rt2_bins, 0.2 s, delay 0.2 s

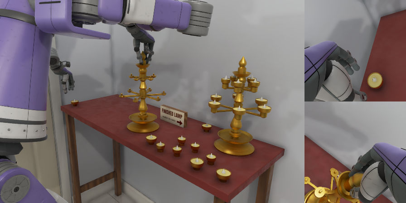R 471 -82 296, 1 1 -100, 98 -18 1, 15, tips 8 31 123, 23 61 125, 6 61 125, -11 43 56. L 506 426 99, 4 2 -100, -92 -40 -4, 46, tips 15 -16 125, 24 -78 125, 6 -77 125, -10 -40 66. Base. Camera -406 -649 431, 82 49 -29, 51 -86 1

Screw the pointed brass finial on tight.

0 128 128 128 128 128 128 203 126 122 129 129 132 129 128 131 129 128 128 128 128 128 128 128 128 128 133 128 128 128 128 128 128 128 128 128 128 128 128 128 128 128
